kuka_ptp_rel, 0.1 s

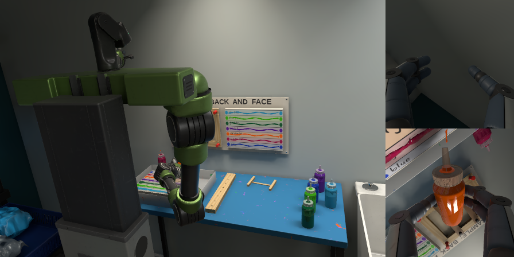R joints -44 13 85 -62 -69 2, 643 110 137, 95 30 -10, -21 84 50, 39, tips 0 -28 144, 12 28 146, -12 28 146. L joints 20 62 100 0 -80 0, 757 466 775, 80 29 53, 50 18 -85, 65, tips 0 41 145, 12 -41 146, -12 -41 146. Torso joints 644. Base. Camera -678 -573 805, 87 39 -30, 38 -92 -10

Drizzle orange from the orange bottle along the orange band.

R: PTP_REL {A1 1.51, A2 -1.59, A3 1.93, A4 0.66, A5 1.13, A6 -1.11}
R: GRIP(24.6)
L: GRIP(66.1)
